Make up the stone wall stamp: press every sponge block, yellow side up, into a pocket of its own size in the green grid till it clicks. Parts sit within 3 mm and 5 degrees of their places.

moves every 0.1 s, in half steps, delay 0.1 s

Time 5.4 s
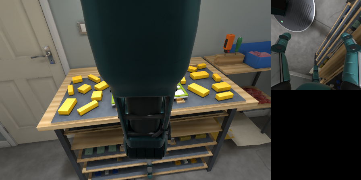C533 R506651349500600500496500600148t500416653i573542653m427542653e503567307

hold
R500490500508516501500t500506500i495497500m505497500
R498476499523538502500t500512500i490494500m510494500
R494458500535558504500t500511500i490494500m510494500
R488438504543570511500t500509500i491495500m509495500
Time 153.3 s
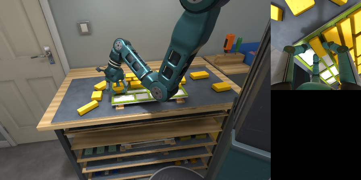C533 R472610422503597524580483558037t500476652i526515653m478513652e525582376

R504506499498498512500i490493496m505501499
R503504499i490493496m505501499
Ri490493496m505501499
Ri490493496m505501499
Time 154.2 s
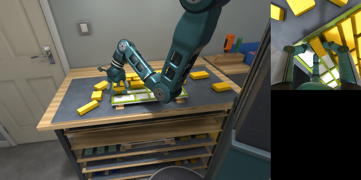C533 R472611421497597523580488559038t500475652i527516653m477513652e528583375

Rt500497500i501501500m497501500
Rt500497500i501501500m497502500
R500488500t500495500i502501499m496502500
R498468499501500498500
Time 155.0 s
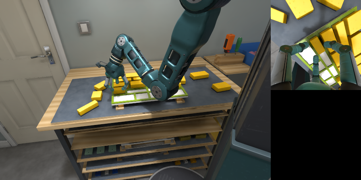C533 R470605424497597523580488559049t500468652i530517652m472516652e523581380

R466508530
R482516515
R497516503
hold
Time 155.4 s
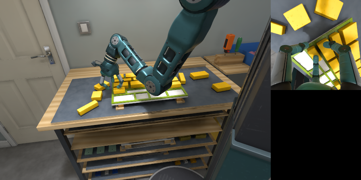C533 R464607428498597523580488559048t500468652i529517652m472516652e520579383

Rm499501501
hold
R497508501m497502502
R490498492500494500500t500493500i505503500m491505502
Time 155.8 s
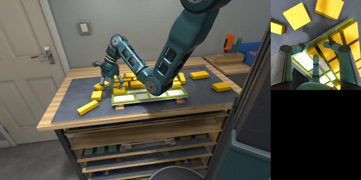C533 R464607428498597523580488559047t500468652i529517652m473516651e520579383

R476480478498486499500t500488500i510506500m485509502
R454472456499470502500t500489500m483510501
R430482434501452509500m493504500
R417498419498442512500m500500499
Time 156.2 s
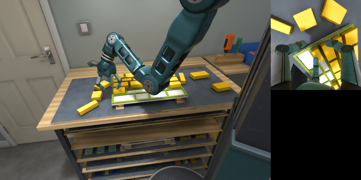C533 R457603422493597522569489571073t500457652i537522653m458524653e515577382

R414506416493440508500m503498499
R419516424488444498500
R429530438482456485500
R447534458480472478500
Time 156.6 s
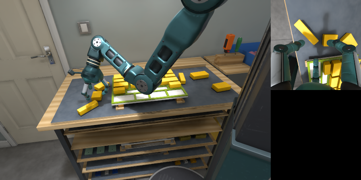C533 R439606404484598511534495594073t500455652i539522652m460523652e504572382

R471524479484486475500
R491512495490496480500
hold
hold
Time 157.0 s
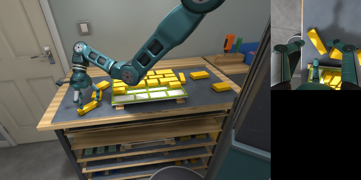C533 R434611400500600501525499597073t500455652i539522652m460523652e495566385

hold
hold
hold
R500526500t500502500i498499500m502499500
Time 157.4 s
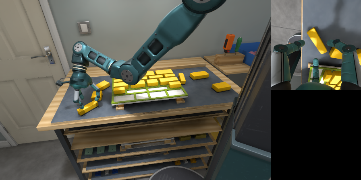C533 R434610400500600501525499597073t500455652i539522652m460523652e495566385

R499550502t500508500i493496500m507496500
R502546501t500511500i490494500m510494500
R500526500t500511500i489494500m510494500
R500512500t500511500i489494500m510494500
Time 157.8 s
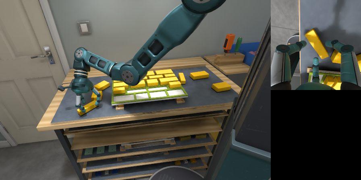C533 R434618400500600500525500597056t500464652i531518653m468519652e496567385

Rt500511500i489494500m510494500
Rt500511500i489494500m510494500
Rt500498500i500500499m511494500
Rt500502498i494497497m503498498
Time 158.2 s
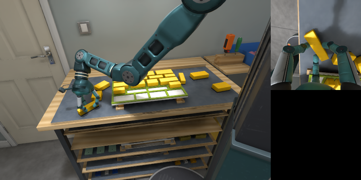C533 R434619400500600501525499597039t500474653i525515655m476514654e496567385

R499500502501500503500t500506497i489493495m506497496
R502488501509496522500m506497496
R509476499518494545500m507496497
R520470499529486561500
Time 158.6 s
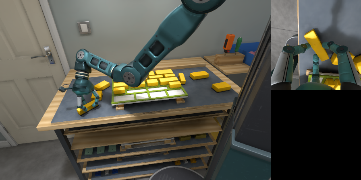C533 R434618400489599505524498597037t500475652i525515653m477513652e504573381

R525468501540478572500
R531466503553468566500i489494496
R536466507564460553500
R539466510571452528500
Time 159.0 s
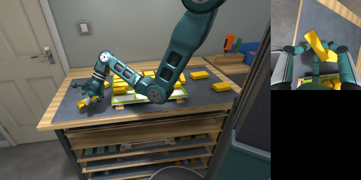C533 R438610402442577526511475596037t500475652i525515653m477513652e528584368

R544470514577448500500
R546472514577450481500
R548476515577452470500
R551480517577454464500
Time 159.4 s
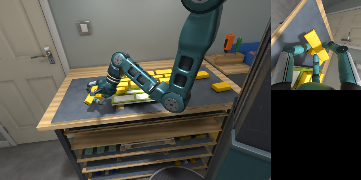C533 R448603405429559539477429567037t500475652i525515653m477513652e536585363

R553484517576458460500i488495496m506497498
R555484518576460455500i488495496m506497498
R559486519575462453500i488495496m506497498
R566490522573464450500i488495496m506498498
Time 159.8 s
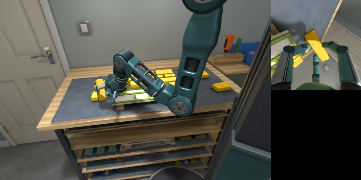C533 R459599409432555548441420508037t500475652i525515653m477513652e542586359

R574494525573466446500i488495496m506498498
R586496527566468437500i488495496m506498498
R595498532558472429500i488495496m506498498
R605498538539474423500i488495496m506498498
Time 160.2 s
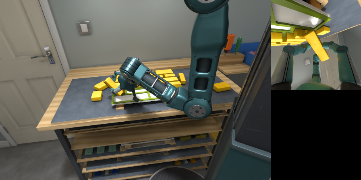C533 R477598415441555559419459458037t500475652i525515653m477513652e555585354

R615498542517480417500i487495496m506498498
R620502545490486422500i487495496m506498498
R621506548466492430500i487495496m506498498
R617512547451500446500i487495496m506498498
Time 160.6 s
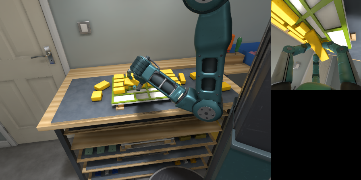C533 R502599424470579554419509442037t500475652i525515653m477513652e553585351

R609520546445506463500i487495495m506498498
R587526536457506478500i487495495m506498498
R558528523478506490500i487495495m506498498
R530522511492504497500i487496496m506498498
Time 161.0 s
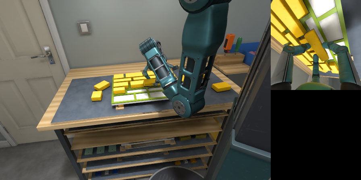C533 R524604431492596525420509440037t500475652i525515653m477513652e543586359

Ri487496496m506498498
Ri487496496m506498498
R497500501501502498500i487496495m506498498
R499500502i487496495m506498498
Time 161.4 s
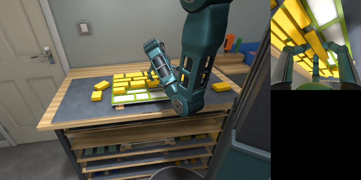C533 R526606432493597524420508441037t500475652i525515653m477513652e543586359

Ri487496495m506498498
Ri487496496m506498498
R502506501498498499500i487496496m506498498
R502514501494498498500i487496496m506498498
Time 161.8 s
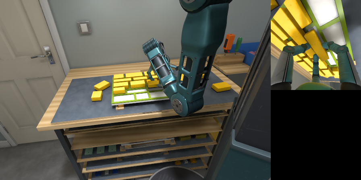C533 R526606432493597524419509442037t500475652i525515653m477513652e543586359

R502516501i487496496m506498498
R501512503i487496496m506498498
R503508499i487496496m506498498
R506502496i487496496m506498498
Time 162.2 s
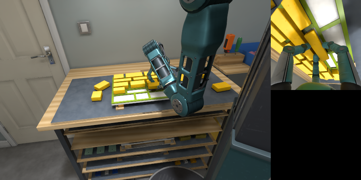C533 R526609432494598521420508441037t500475652i525515653m477513652e543586358

R504502495501500496500i487496496m506498498
R499504497501500492500i487496496m506498498
R496506499i487496496m507498498
Ri487496496m507498498
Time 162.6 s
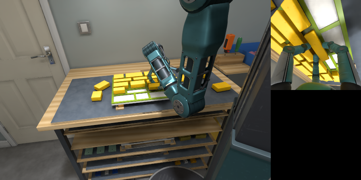C533 R527609431498598522420511441037t500475652i525515653m477513652e543586358

Ri487496496m506498498
R500500500i487496496m506498498
Rt500504499i488496496m506498498
Rt500502499i495498498m503499499
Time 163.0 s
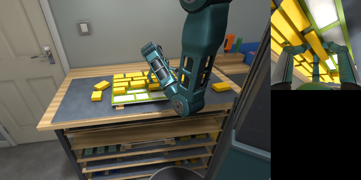C533 R527610432498598522420511441037t500475652i525515653m477513652e543586358

Rt500499500i501500500m499500500
R500502500501500498500
Rt500498500i501501500m498501500
Rt500498500i502501500m498501500
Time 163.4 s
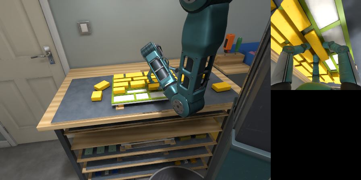C533 R527610432498598522420512441040t500474652i527516653m476514652e543586358

Rt500496500i503502500m496502500
R501486498t500495500m496502500
R500466500499500502500m496502500
R498466510t500499500m498501500
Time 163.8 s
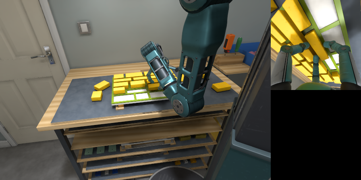C533 R527606432498598522420511441049t500468652i530517653m472516652e542586359

R496480522i499500499
R494494534t500500501
R492502540i499499499
R494512530t500499500
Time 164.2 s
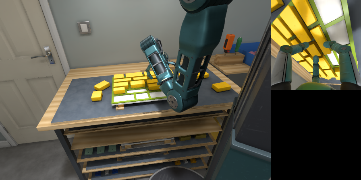C533 R526604438498598521420511441049t500468653i529517652m471517652e539585366

R497518514t500499500
R500516500
R501508498
hold
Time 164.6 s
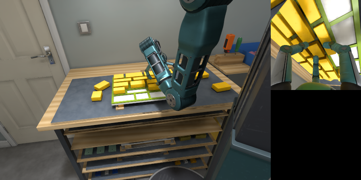C533 R525607439498598521420511441048t500467653i527515651m471517652e539585366

Ri502501502
Rt500498500i504502502m499501500
R511492510500506500500t500496500i507504502m497502500
R527476520497514501500i507504502
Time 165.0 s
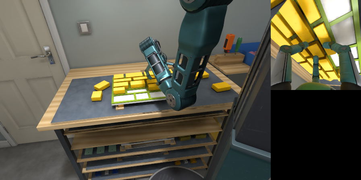C533 R526606440498598521419511442052t500465653i529517652m470517652e539585367

R550474539494526504500
R575486557489540507500i500500499
R593496566487550506500i499499499
R596500569487552506500
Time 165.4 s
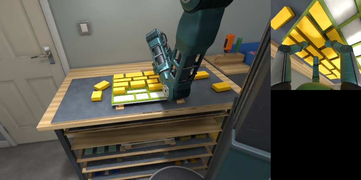C533 R541603451499599514406504466057t500463653i532519652m468518652e537582382

R594500568488550504500
R594498568487546502500
R586508563487540500500
R574524554488532498500
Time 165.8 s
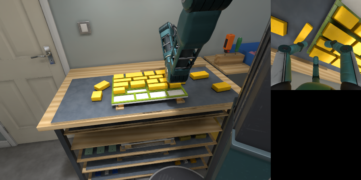C533 R560603465499600504400499499057t500463653i532519652m468518652e543574402

R552534538492522499500
R527536520496510499500
R508526507
R500510500501500498500
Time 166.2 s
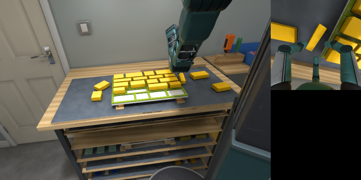C533 R568610471500600500400500509057t500463653i532519652m468518652e546569408

hold
hold
hold
R501516498
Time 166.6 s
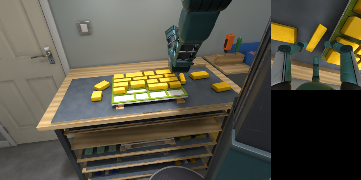C533 R568610470500600500400500509057t500463653i532519652m468518652e546570408

R499530496500502500500
R499536496
R498532499
R500524500
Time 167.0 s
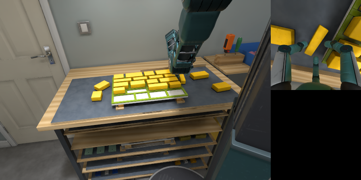C533 R568617470500600500401500510057t500463653i532519652m468518652e546571407

R500516500
R500508500
hold
hold
